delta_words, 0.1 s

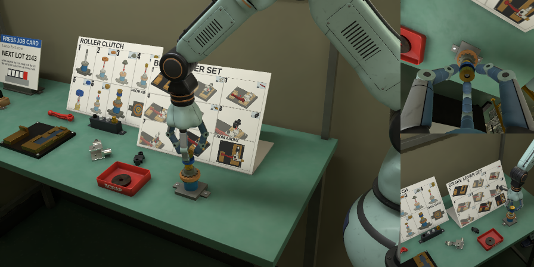R -74 582 903, 0 100 0, 82 0 -57, 36, tips 0 -26 147, 22 13 147, -22 13 147. Base. Camera 714, -3 50 86, 100 7 0

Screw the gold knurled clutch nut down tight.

R right 0 cw 1 close 11t500506500i495497500m505497500 B500500500
